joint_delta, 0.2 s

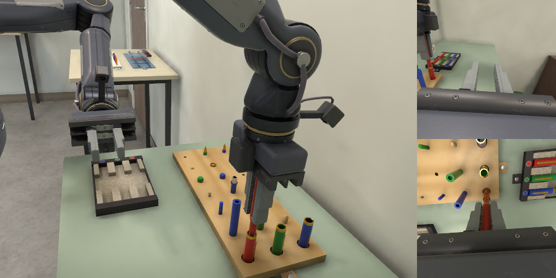R joints 11 47 -6 75 -18 55 -5, 558 -348 93, 0 0 -100, 0 -100 0, 14. L joints 15 85 39 107 86 30 -6, 371 -199 137, 0 -100 -1, -100 0 0, 26. Torso joints 541. Base. Camera 347 -657 374, 35 83 -43, 93 -36 6

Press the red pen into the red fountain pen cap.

R502505499501500494500486 B500500500
